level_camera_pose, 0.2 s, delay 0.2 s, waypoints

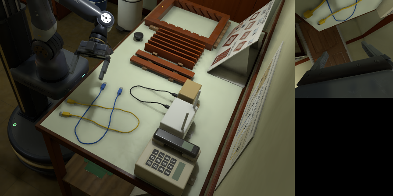R -153 744 751, -22 44 -87, 94 -13 -30, 110. Base. Camera 923, 8 75 66, 99 -10 0
R462686438478544413594487470110 B500500500

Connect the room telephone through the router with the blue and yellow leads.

R459691438477563426587479455110 B500501500
